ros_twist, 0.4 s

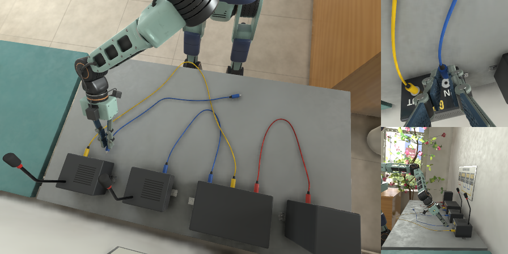R 677 -311 55, 65 1 -76, 0 100 1, 14. Base. Camera 750 66 761, -26 -11 -96, -21 98 -6

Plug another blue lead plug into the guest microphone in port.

twist: {linear: {x: 0.048, y: -0.014, z: 0.003}, angular: {x: 0.00, y: -0.01, z: 0.00}}
gripper: {position: 0.000}
cmd_vel: {linear: {x: 0.000, y: 0.000}, angular: {z: 0.000}}
